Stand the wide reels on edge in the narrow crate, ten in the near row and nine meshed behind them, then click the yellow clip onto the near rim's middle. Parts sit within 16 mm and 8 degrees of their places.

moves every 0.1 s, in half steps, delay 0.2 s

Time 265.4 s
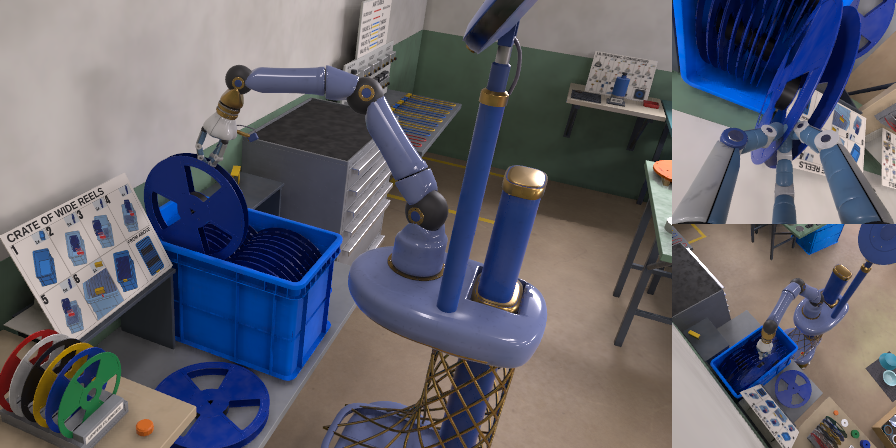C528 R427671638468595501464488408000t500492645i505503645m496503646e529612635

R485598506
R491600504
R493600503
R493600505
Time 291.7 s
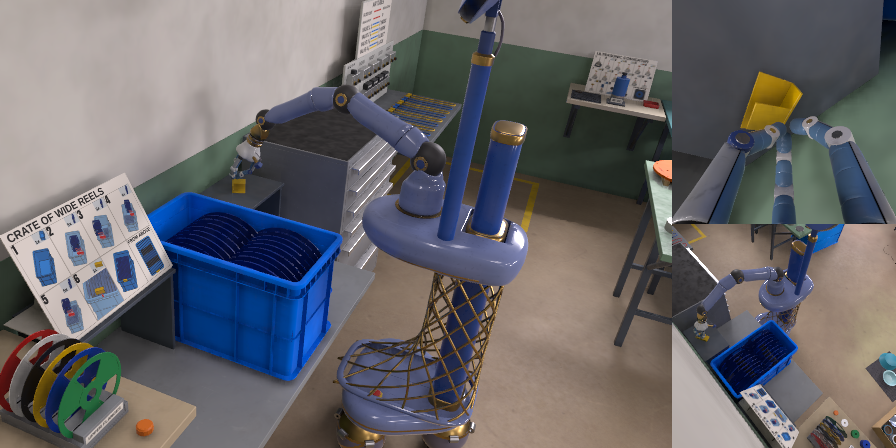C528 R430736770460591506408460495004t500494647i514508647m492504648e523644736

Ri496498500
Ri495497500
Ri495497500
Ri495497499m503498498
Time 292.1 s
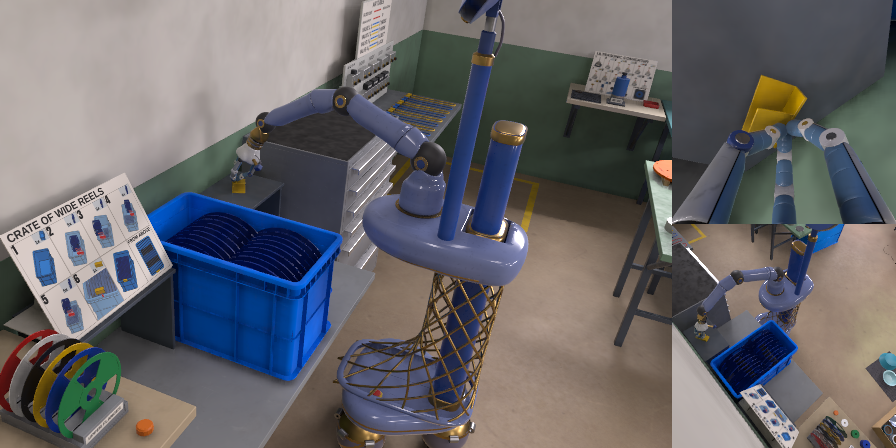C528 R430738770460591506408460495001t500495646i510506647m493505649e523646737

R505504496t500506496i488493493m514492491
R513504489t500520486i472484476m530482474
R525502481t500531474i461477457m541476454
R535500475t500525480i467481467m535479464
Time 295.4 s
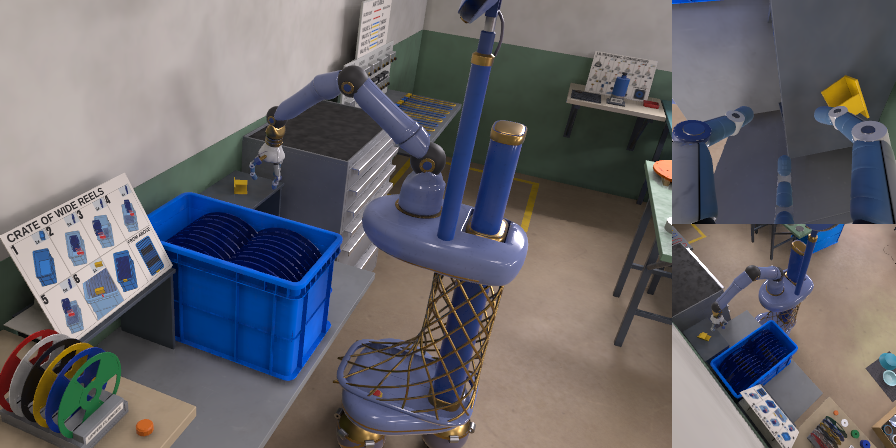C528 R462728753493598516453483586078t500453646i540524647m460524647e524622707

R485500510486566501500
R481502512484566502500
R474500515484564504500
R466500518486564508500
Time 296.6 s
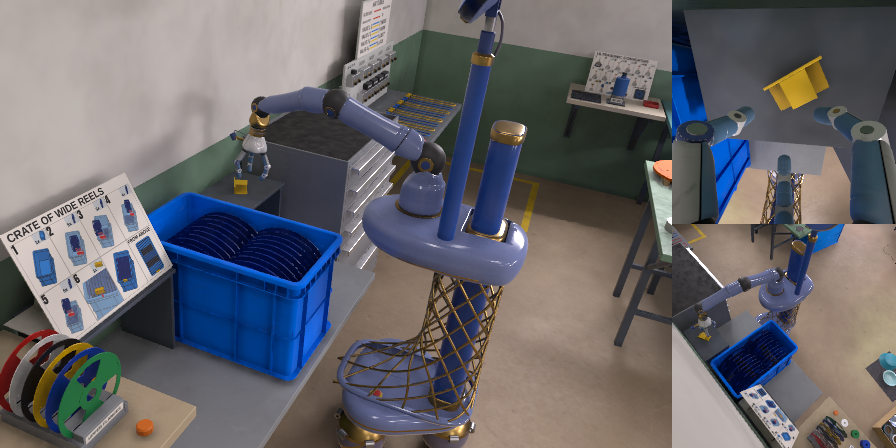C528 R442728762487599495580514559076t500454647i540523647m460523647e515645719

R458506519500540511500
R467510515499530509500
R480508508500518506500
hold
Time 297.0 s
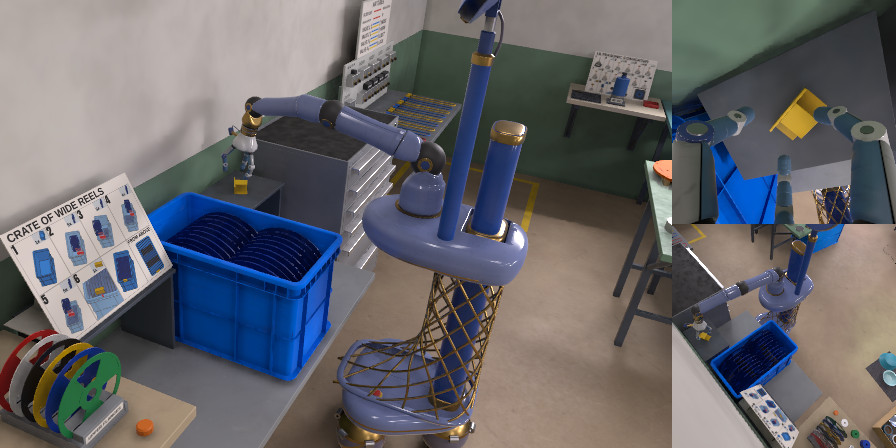C528 R431729767478597501595521525076t500454647i540523647m460523647e513655722

R498500501
hold
hold
R502504499
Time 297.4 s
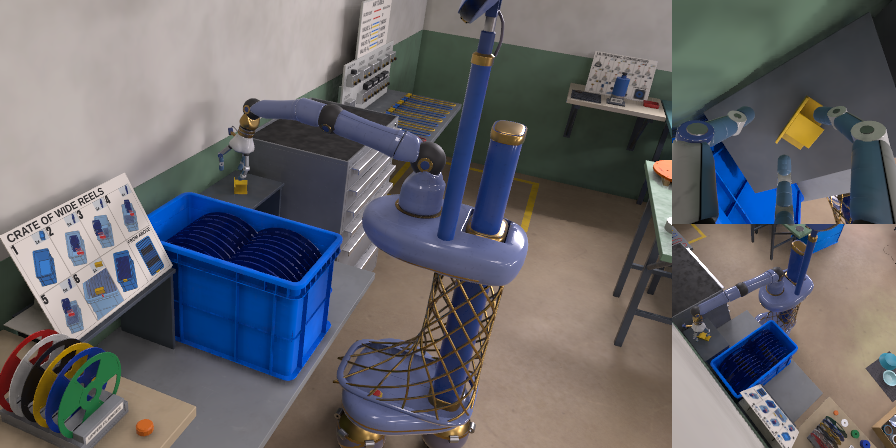C528 R429730768475597503596524517076t500454647i540523647m460523647e512658723

R502512499
R504526499
R503536497
R503538497
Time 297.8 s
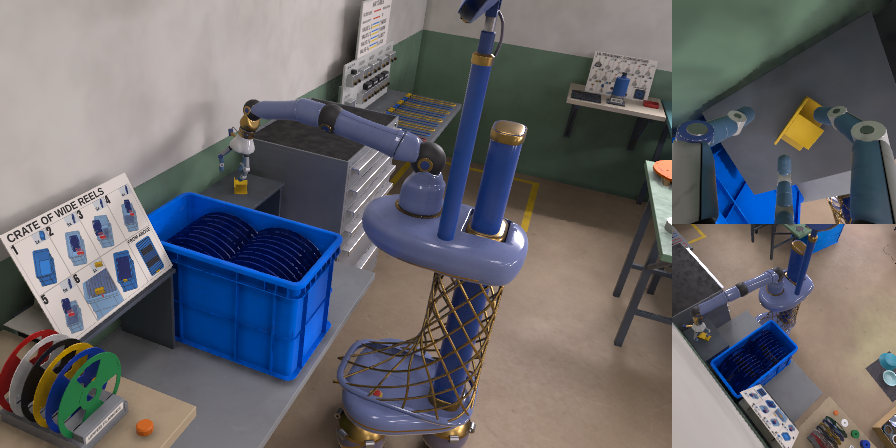C528 R429731768475597503596524517076t500454647i540523647m460523647e512658723

R502534499
R500528500
R500520500
R502512499
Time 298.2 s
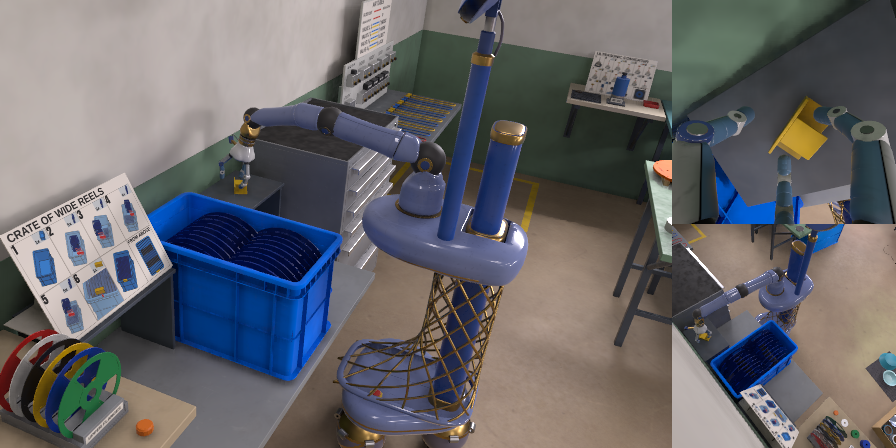C528 R429739768475597503596524517076t500454647i540523647m460523647e512661723

hold
hold
Rt500501500
R500502500t500505500i496497500m504497500
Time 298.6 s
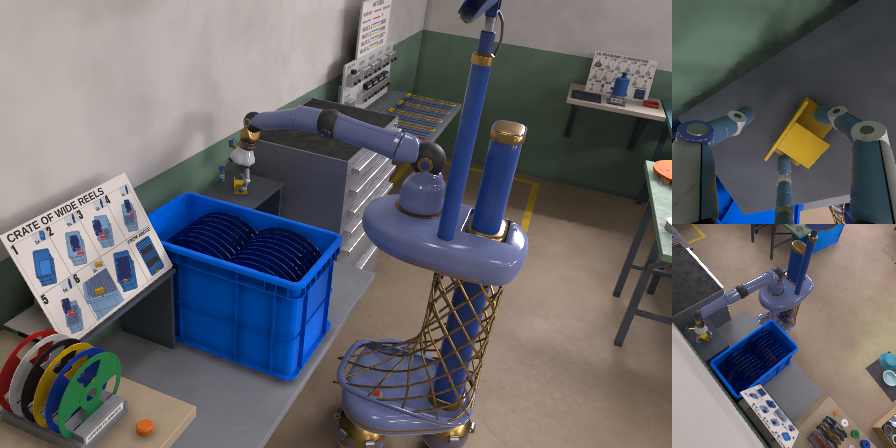C528 R429742767475597503596524517076t500454647i540523647m460523647e511662723

hold
R500502500t500505500i496497500m504497500
Rt500506500i495497500m505497500
Rt500506500i495497500m505497500
Rt500506500i495497500m505497500
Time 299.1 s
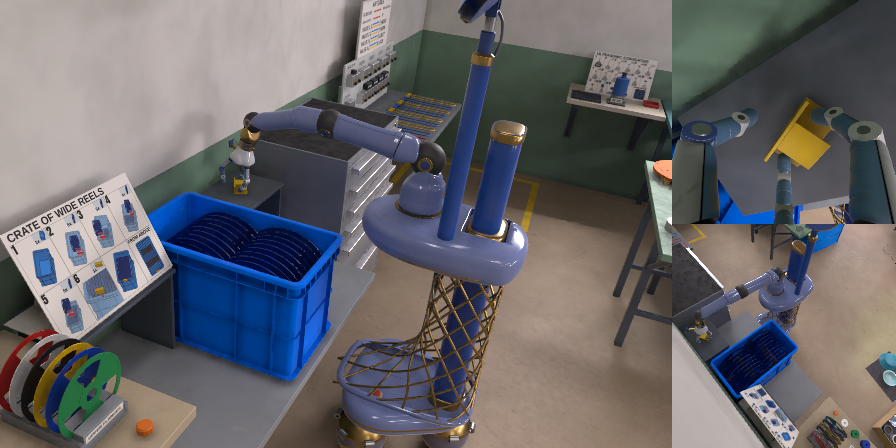C528 R429742767475597503596524517067t500459647i536521647m464521647e511662723

Rt500506500i495497500m505497500
Rt500506500i495497500m505497500
Rt500506500i495497500m505497500
Rt500506500i495497500m505497500
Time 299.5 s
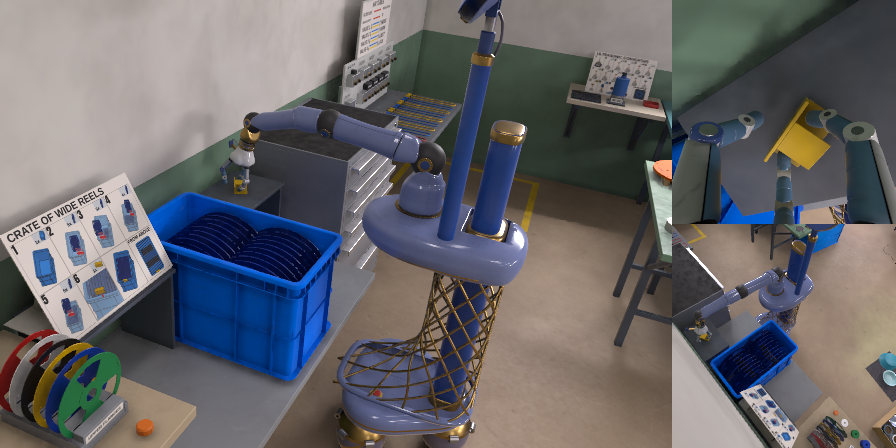C528 R429742767475597503596524517054t500466647i531518647m469518647e511662723

Rt500506500i495497500m505497500
Rt500506500i495497500m505497500
Rt500506500i495497500m505497500
Rt500506500i494497500m505497500
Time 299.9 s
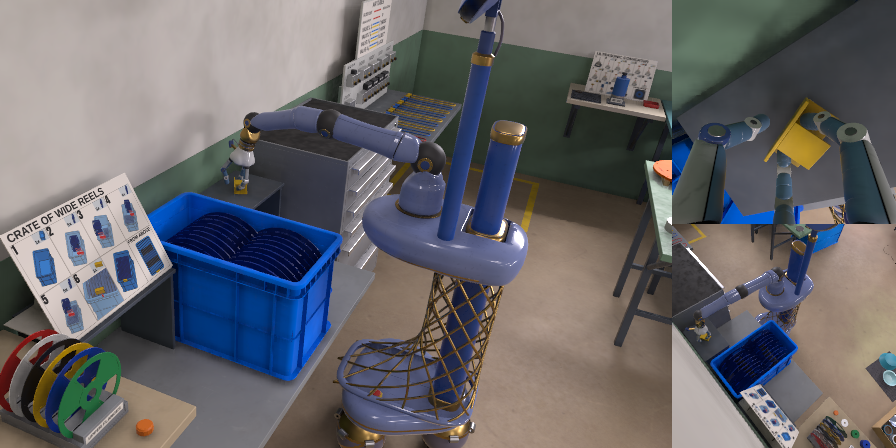C528 R429742767475597503596524517040t500474647i525514647m475514647e511662723

Rt500506500i494497500m505497500
Rt500506499i499500499m501500499
Rt500506499
Rt500506500
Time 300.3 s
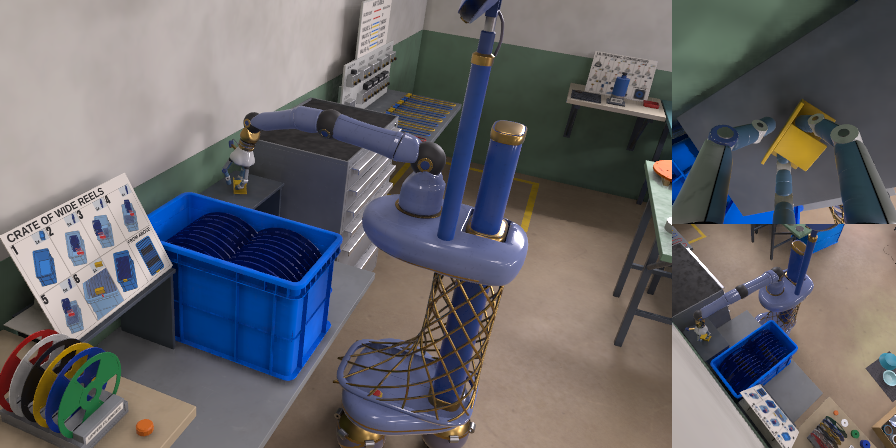C528 R429742767475597503596524517027t500481647i520511647m480511647e511662723

hold
Rt500504500
Rt500505500
Rt500505500
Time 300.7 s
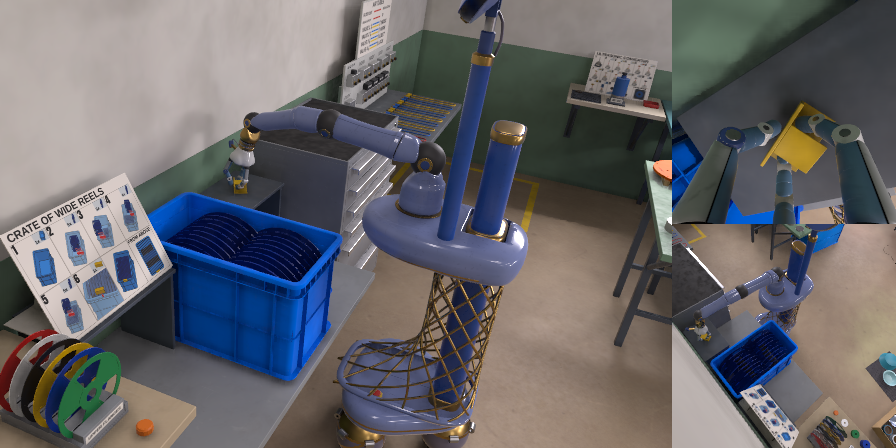C528 R429742767475597503596524517023t500488647i520512646m480512646e511662723

Rt500505500
Rt500503498i496497499m504497499
Rt500506496i490494496m510494496
Rt500507495i488493495m512492495
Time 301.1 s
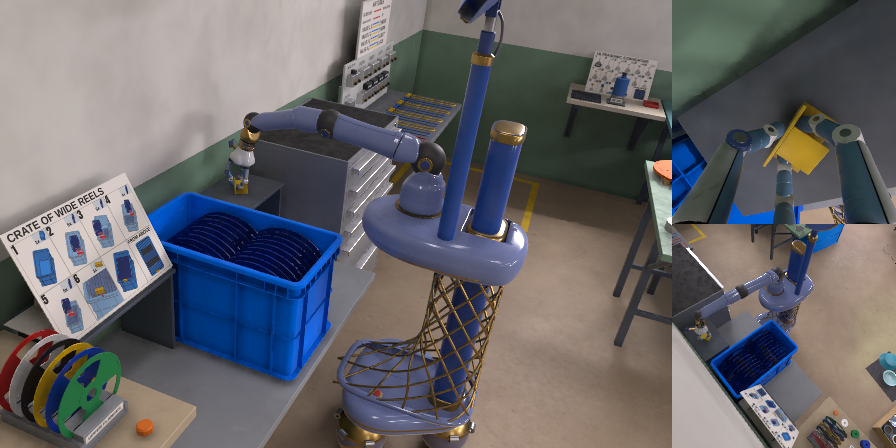C528 R429742767475597503596524517020t500493647i520512646m479512646e511662723

Rt500509495i488493494m512493494
Rt500509495i489492494m510493495
Rt500510495i489492494m510492495
R500494500t500512493i486490492m512490493
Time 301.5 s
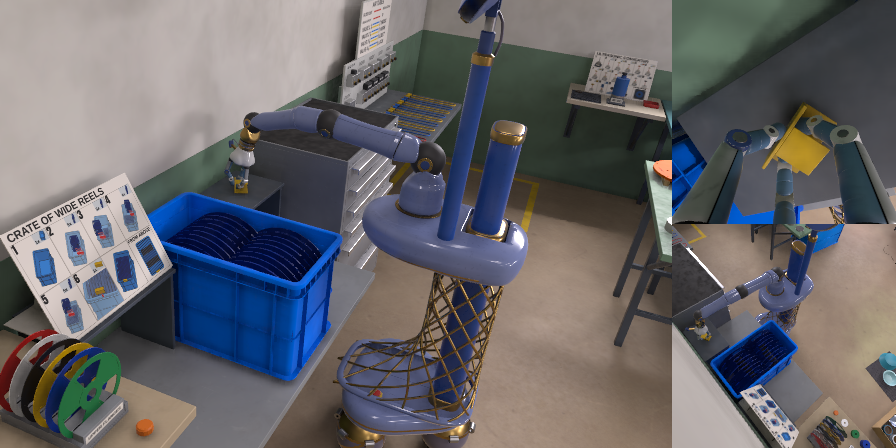C528 R429742767475597503596524517014t500494646i517511646m484511645e511662723

R500474500t500516490i481487488m516487490
R500448496498498501500i481486488m517487490
R506420483491496499500t500516490m516486490
R514408464480492499500t500517489i481485487m516485489
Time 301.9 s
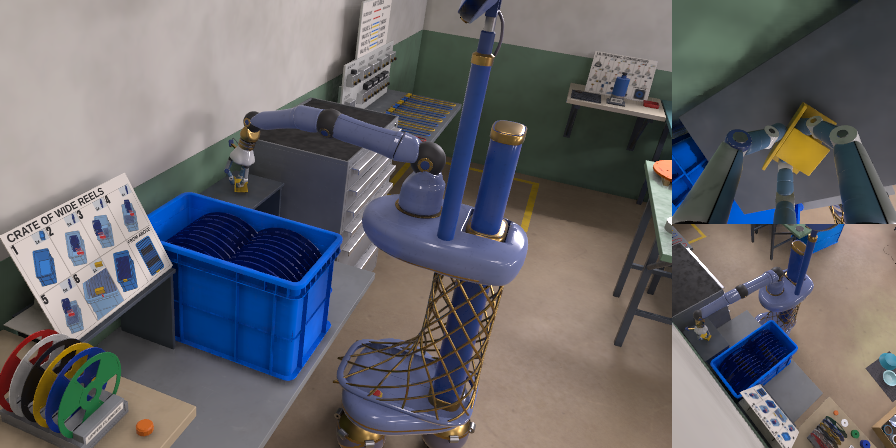C528 R429741767475597503596524517013t500495645i516511645m485511645e511661722

R525416438465486505500
R534434418454480510500t500520487i478483484m518483487
R538444407447478519500t500522485i475481481m521481484
R538448407446480528500t500523484i474481480m522480483
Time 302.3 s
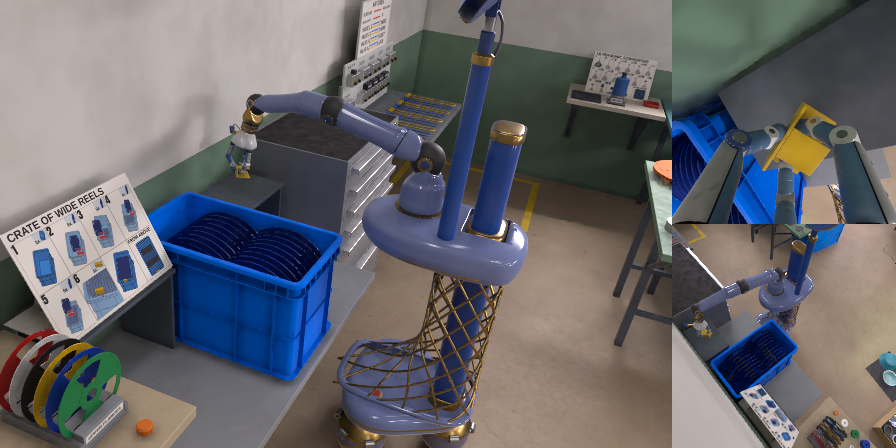C528 R432724760474596488594528519011t500495645i515511645m486511644e515648722

R541452413449484540500m521480483e552426522
R542460421451488550500i475481481m520480484
R539472437456496556500
R538482455464504560500
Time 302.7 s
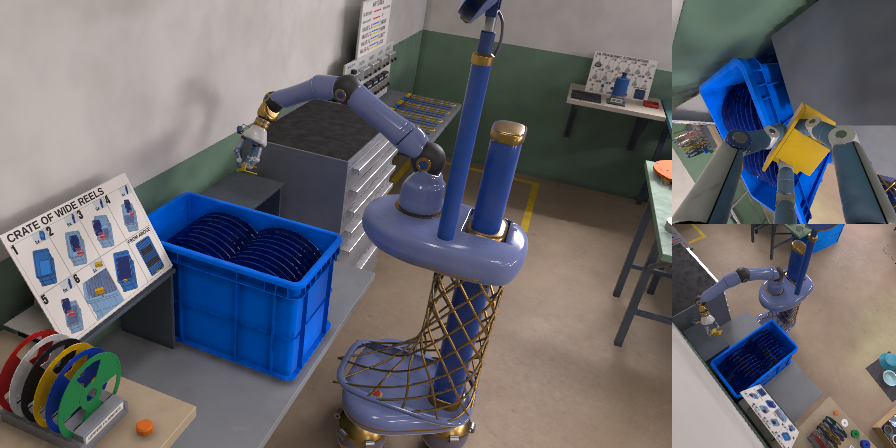C528 R439713740460579452583552517010t500495645i515510645m488510644e524631725

R535496473471514563500
R529508493480522564500t500522485i476480481m518479485
R527520515488530563500e520542565
R524530533494538561500e511560565
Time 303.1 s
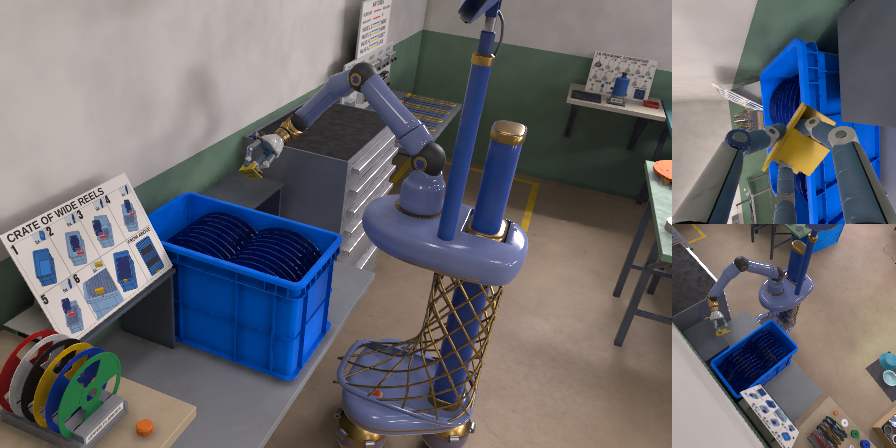C528 R446708729433541438553584498010t500495645i514510645m488510644e535625735

R520542550500548554500e504578563
R518554566506554547500
R515560580513558538500
R512564584514560529500t501523484i477480481m516479485
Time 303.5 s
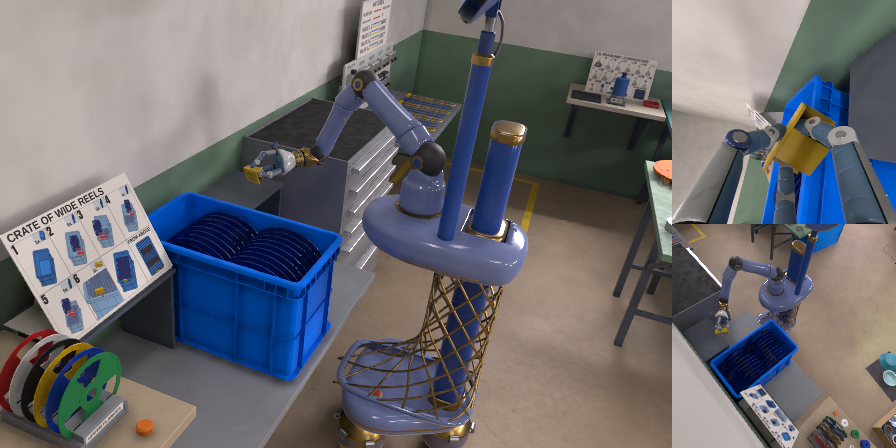C528 R450712735410504458511598486009t500495645i514510645m488510643e538635748

R511564575514552518500
R508558559511540511500
R504548537506526504500t501523484i478479481m515478486
R501538519503516501500
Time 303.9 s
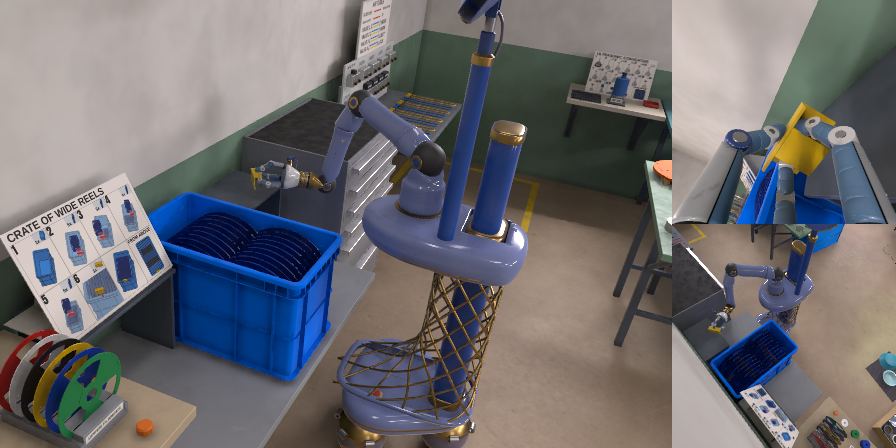C528 R452724753401486494486599496009t500495645i514510644m488510643e538655757

R501522508
R501508502
hold
Rt501523484i478479482m514477487
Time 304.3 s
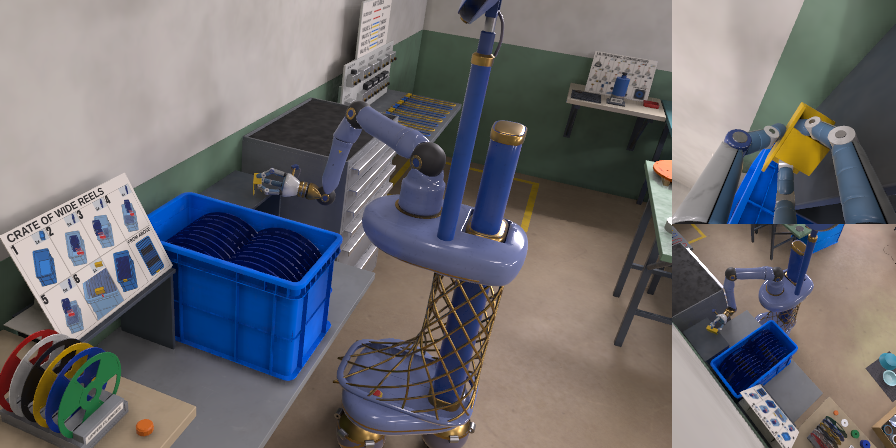C528 R453732758402484507484599501009t500495645i514510644m488510643e537664758

R500502500
R496510500500502494500
R492518501497502488500
R494518500498500490500t501523484i479479482m513477487
R498516501
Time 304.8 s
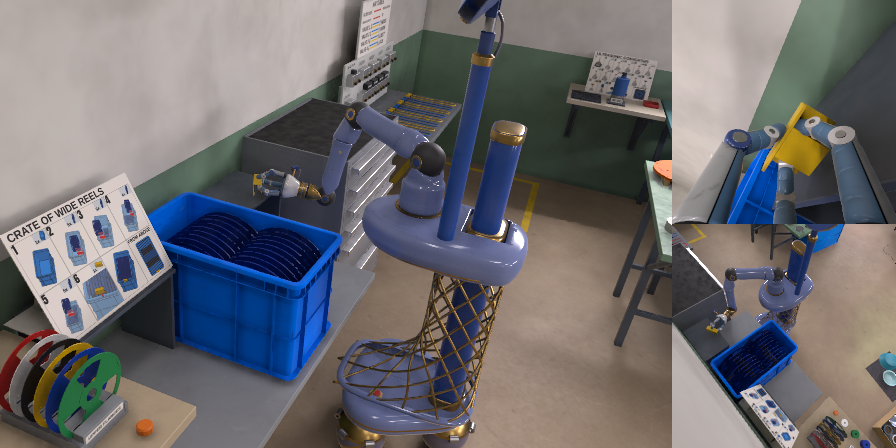C528 R453732758401484507484599501009t500495645i514510644m488510643e537664758

R500512500
R500506500t501523484m512477488
R500502500
Rt501523484i480479482m511476488
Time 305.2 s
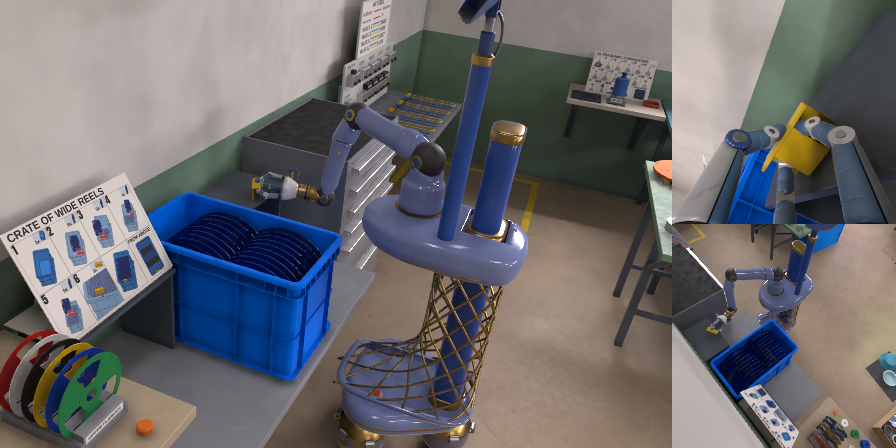C528 R452736759401490507490599501009t500495645i514510644m488510643e536665758

Rt501523483
Rt501524484
Rt501524484i480479483m510476489
R500502500t501524484
Rt501524484
Rt501524484i481479483
R501502502t501524483m509477489
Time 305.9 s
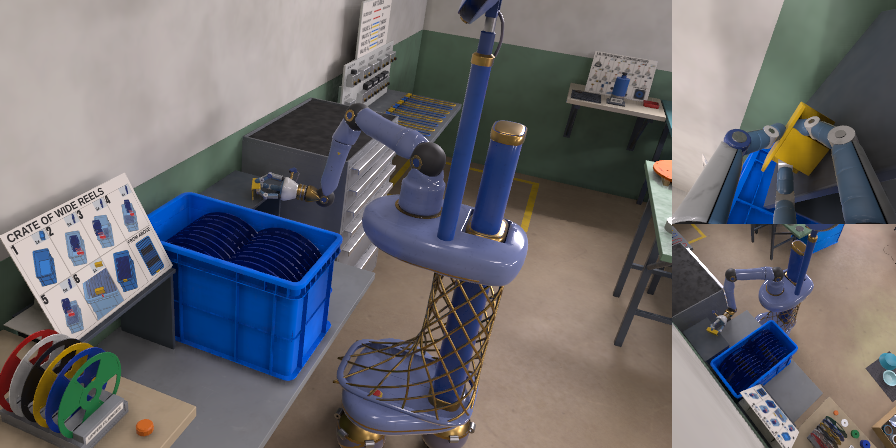C528 R451737758401490507490599501009t500494645i514509644m488509643e536665758

Rt501524483
Rt501524483i481479483
Rt501518489i485485489m510487493
Rt500506497i496495497m502495498
Rt500499500i500501500m500500501
Rt500499500i501501500m499501500
Rt500499500i501501500m499501500
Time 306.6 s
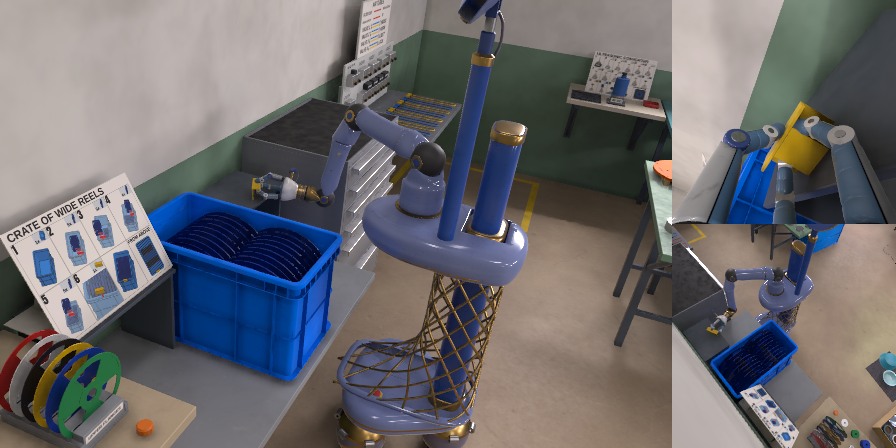C528 R452737759401489507490599501010t500493645i515509644m488509643e536666758

Rt500498500i501501500m499501500
Rt500491499i506504500m494504500
Rt500479500i513508501m485508502
Rt500477500i516510501m481510502
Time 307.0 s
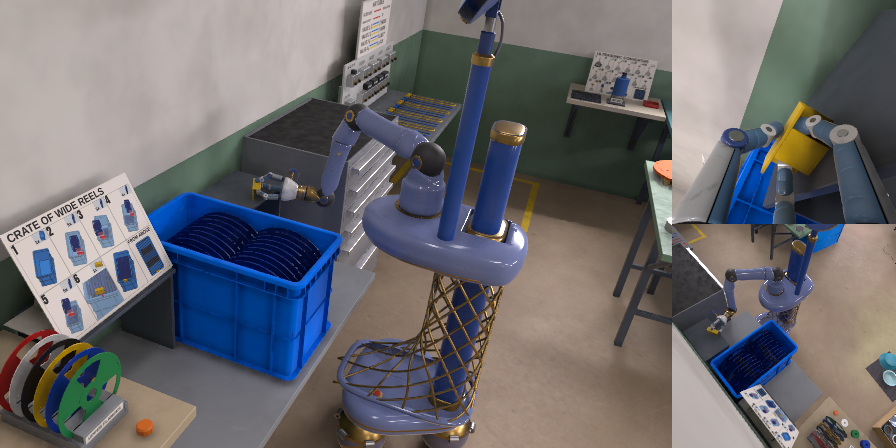C528 R452737759401490507490599501015t500491646i517509645m485510644e536666758

Rt500478501i518510501m480510502
Rt500483501i516509501m483509501
Ri510505501m490505501
Ri503502500m496502500
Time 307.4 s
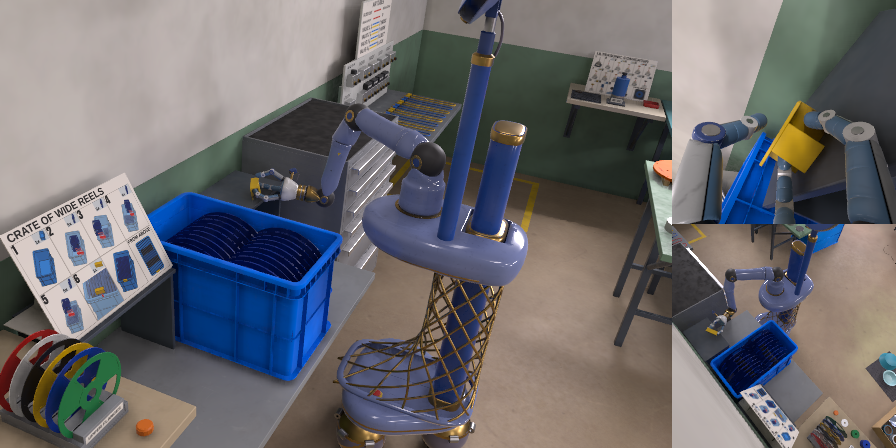C528 R452737759401490507490599501049t500470646i529517646m471518646e536666758

Ri499499500m500499500
Ri497498500m502498500
Rm503498500
hold
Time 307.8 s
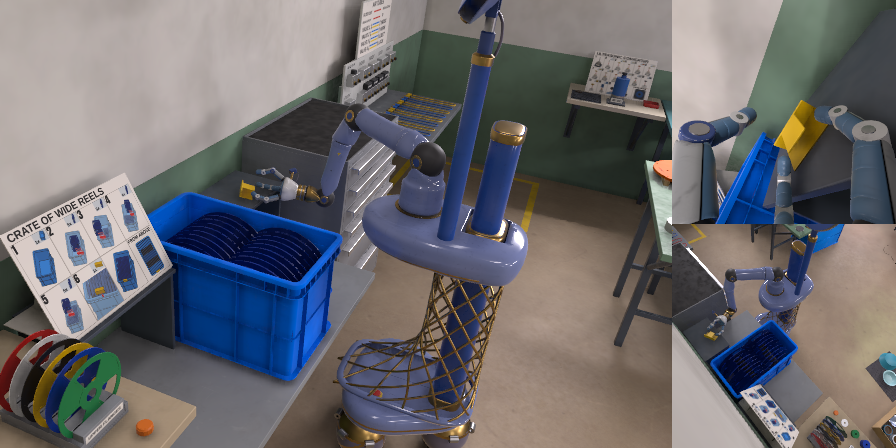C528 R452737759401490507490599501075t500456647i540523647m459524647e536666758

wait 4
R500498500
hold
R500498500
R500498500
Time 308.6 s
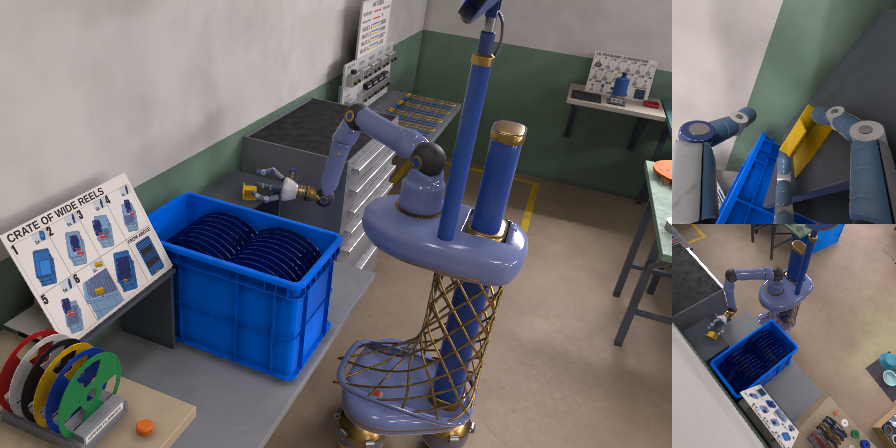C528 R452737759401490507490599501071t500456647i538522647m462522647e536665758

R500496500
hold
hold
R501498497
hold
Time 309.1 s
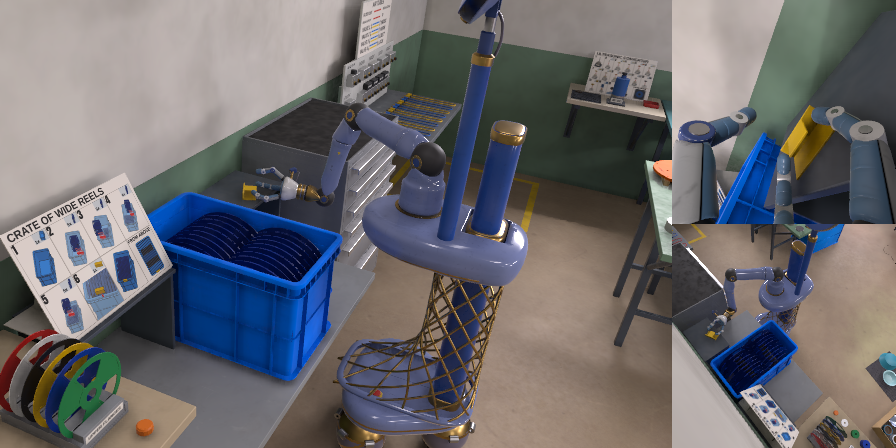C528 R452737759401490507490599501071t500456647i538522647m462522647e536665758

R500498500
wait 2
R503478497
R504454490498494501500
R505440468489476504500e507452495
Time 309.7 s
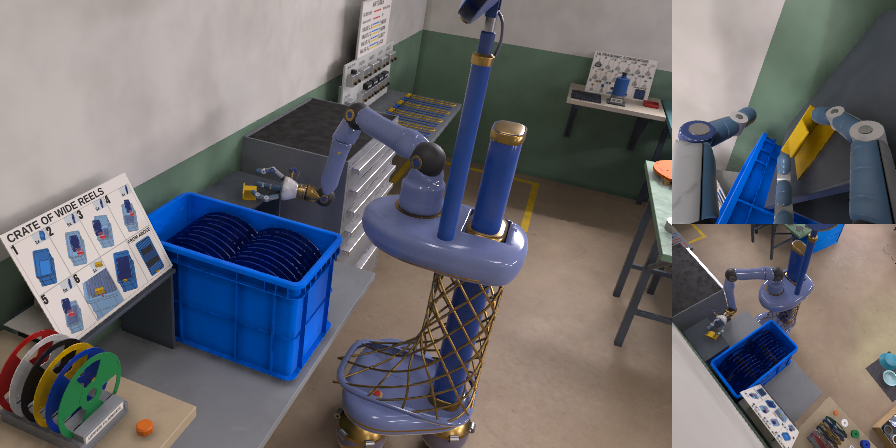C528 R452736759401490507490599501071t500456647i538522647m462522647e536665758

R502442445481456507500
R500448431478442504500
R499452427478436500500
R497456428482434492500
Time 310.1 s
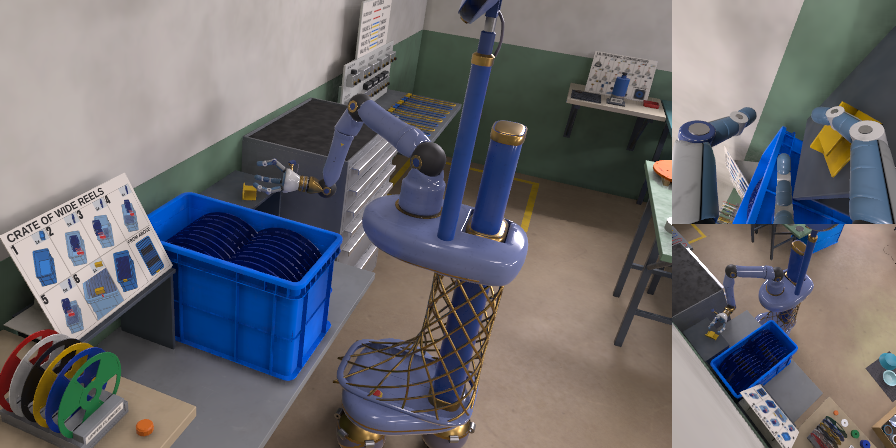C528 R452727754401488497488599494071t500456647i538522647m462522647e538656757

R495460433484434483500
R496464441490436474500e478462466
R494466447496440467500
R490470454502444461500
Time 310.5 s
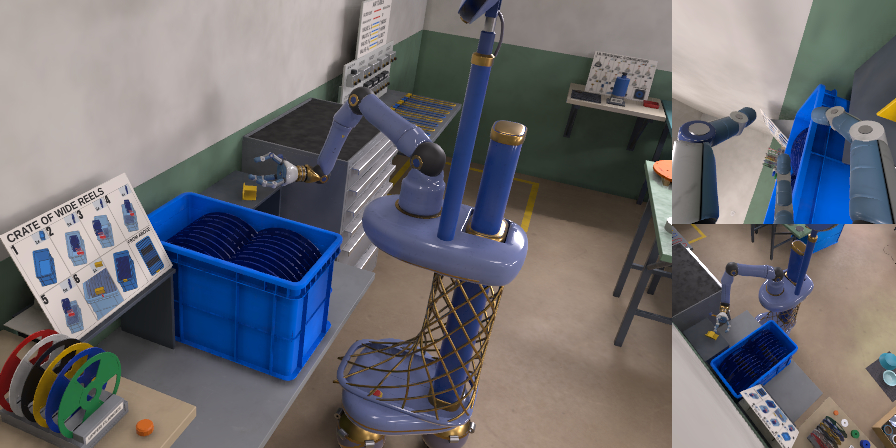C528 R452716736413489452501597475071t500456647i538522647m462522647e537649754

R490476465506450457500
R488482475513456452500
R485490484520462447500
R481496497526470447500
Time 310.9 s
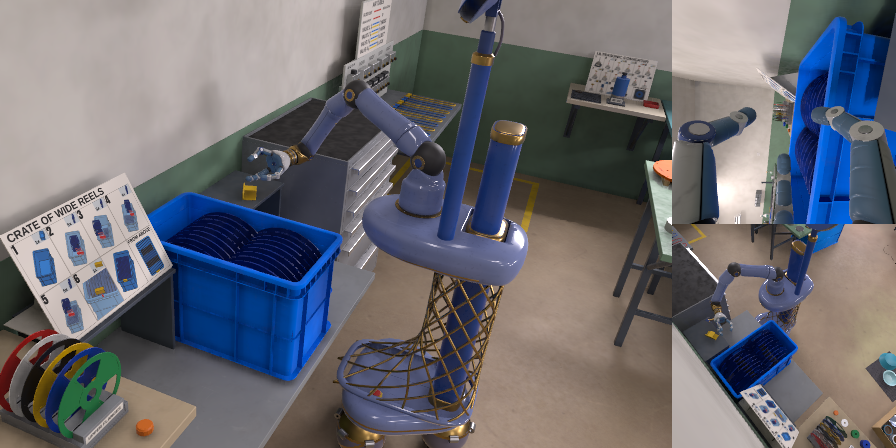C528 R452711725439509421537591482071t500456647i538522647m462522647e532642746

R481502507532476446500
R481508518539486448500
R480514525544494448500
R478522537548500453500
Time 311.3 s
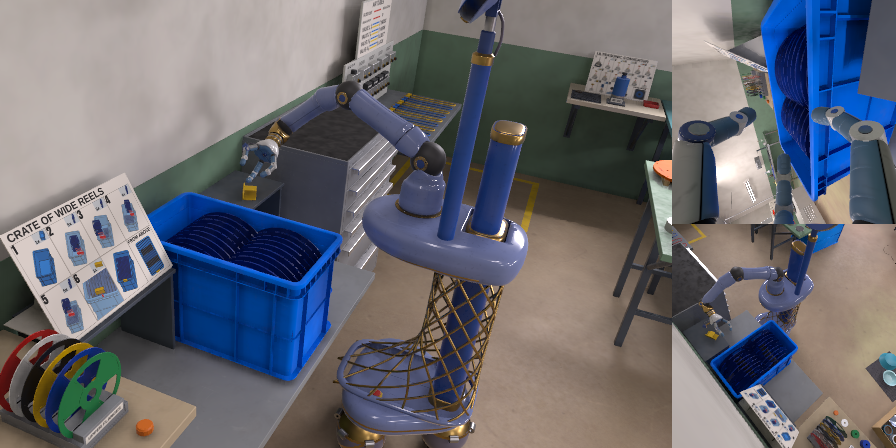C528 R449711724468542415570571509071t500456647i538522647m462522647e524642736

R477528546550506458500
R478534552555514465500
R477538556557520471500
R476542563559526476500
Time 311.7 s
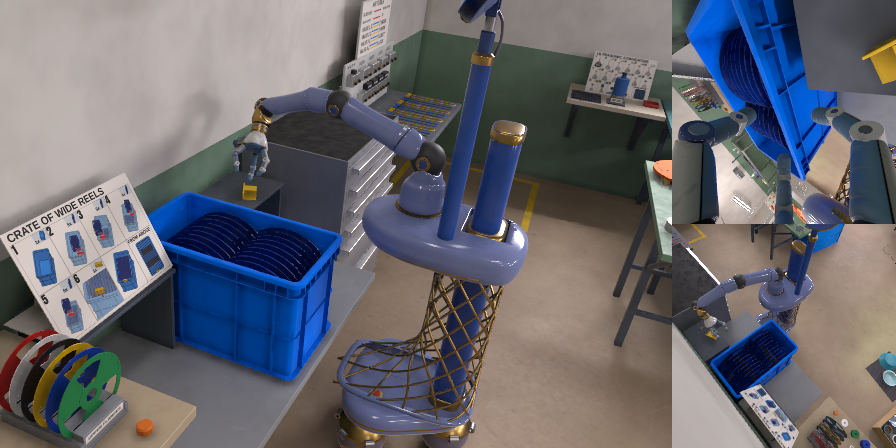C528 R446716733490575435589536528071t500456647i538522647m462522647e517649729

R477546567558528483500
R481542561553526492500
R484534552544524497500
R488528539534518499500
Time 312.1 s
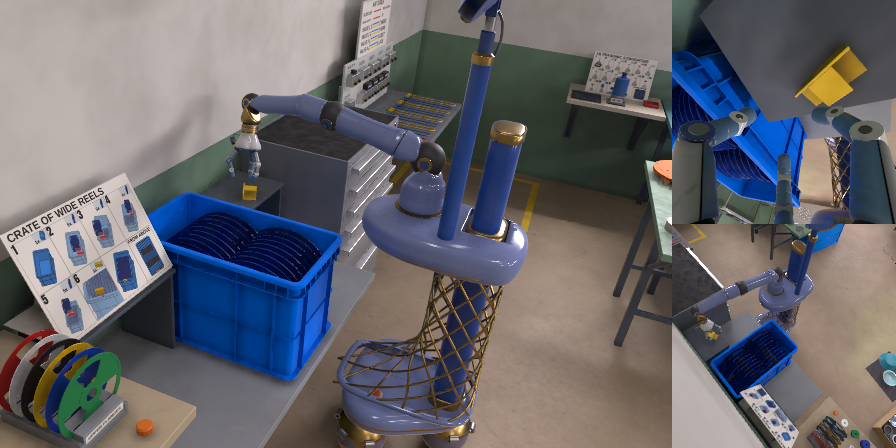C528 R441724745497595467597511523071t500456647i538522647m462522647e513656724

R491522527524514501500
R496512517513508501500
hold
R501502502
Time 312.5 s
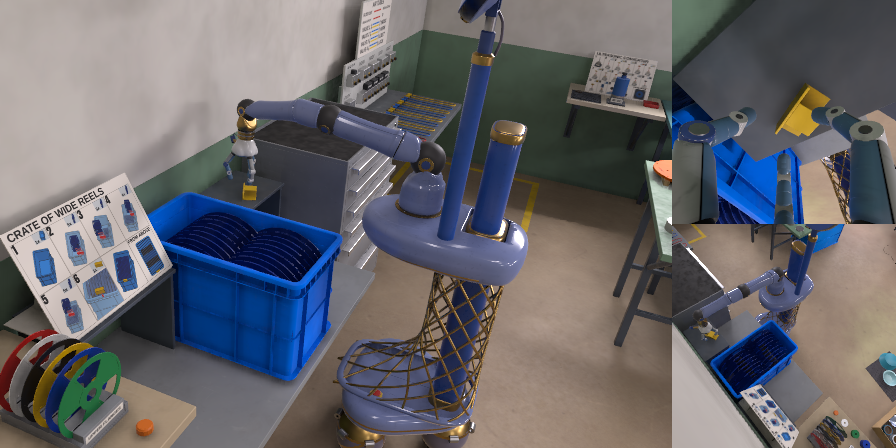C528 R438731756497600498600503509071t500456647i538522647m462522647e511657718

hold
hold
hold
R501508502t500502500i498499500m502499500
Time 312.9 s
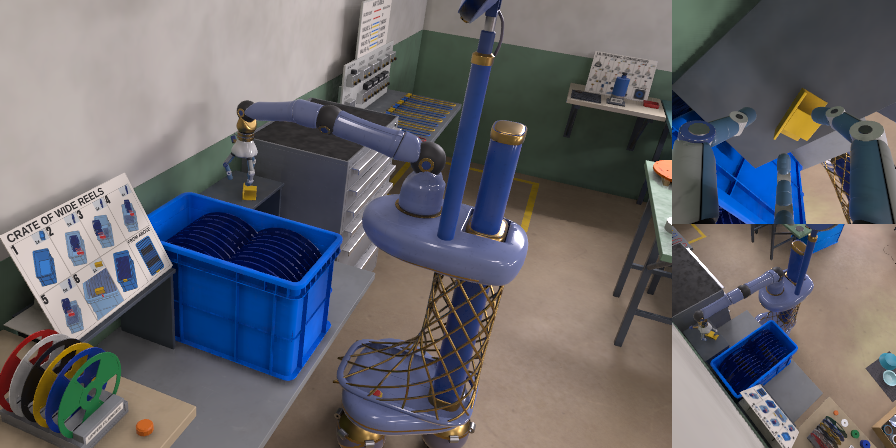C528 R438731756497600500600503508071t500456647i538522647m462522647e510657717

R503516501500498500500t500509498i489494498m510494498
R503526501t500503500i498499500m502499500
R503532501499498498500t500508498i491495498m509495498
R503532501t500498501i503502501m498502501
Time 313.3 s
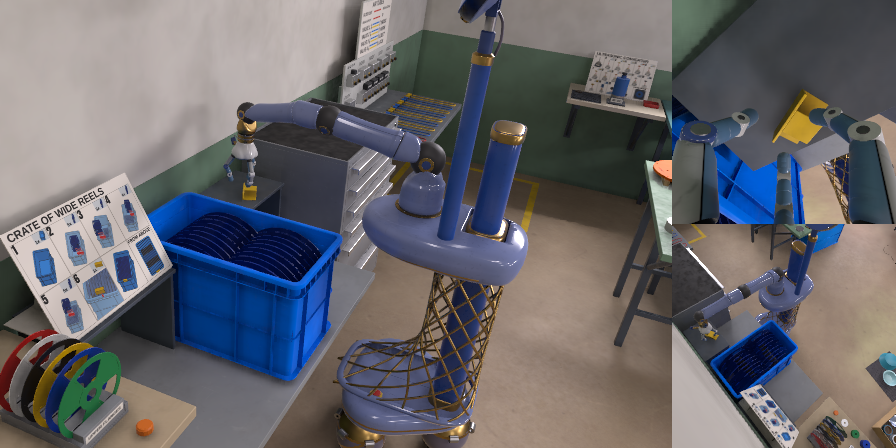C528 R438733757497600500600503509061t500461646i533519646m467519646e510658717

R503528501
R500518500
R500514500m498501500
R500508500
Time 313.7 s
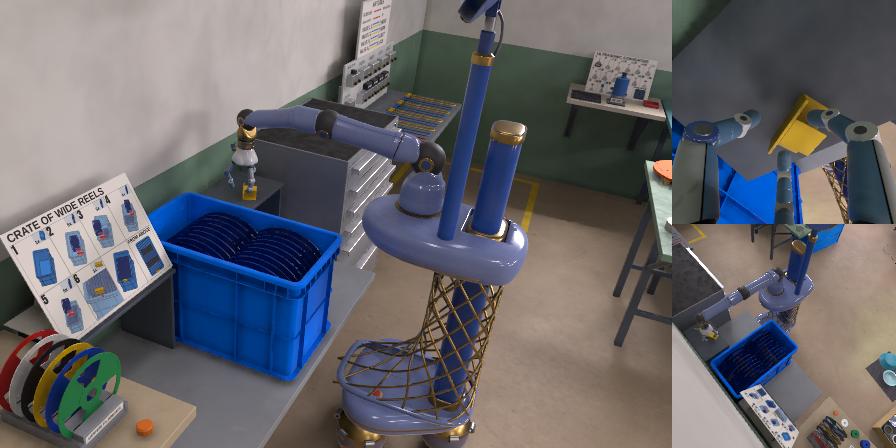C528 R439740757498600499600502510061t500461647i534519647m467520647e510661718

hold
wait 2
Rt500506500i495497500m504497500
hold
Rt500506500i495497500
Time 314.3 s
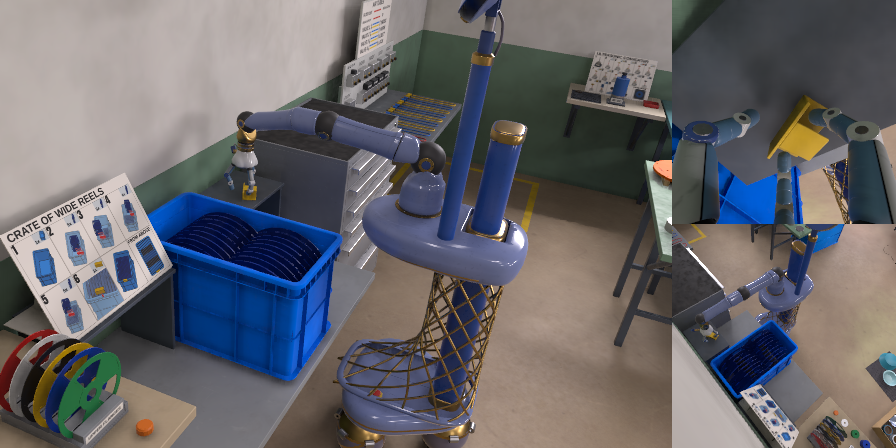C528 R439741757498600499600503510064t500460647i535520647m466520646e510662718

Rt500506500i495497500m504498500
Rt500506500i495497500m504498500
Rt500506500i495497500m504498500
Rt500506500i495497500m504498500
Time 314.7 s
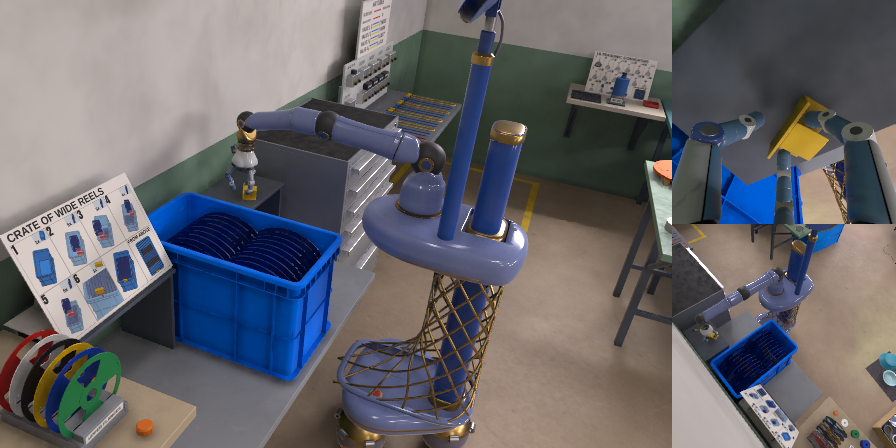C528 R439741757498600499600503510051t500467647i529517647m470517646e510662718

Rt500506500i499500500m500500501
Rt500506500m500501500
Rt500506500
Rt500506499m500500499
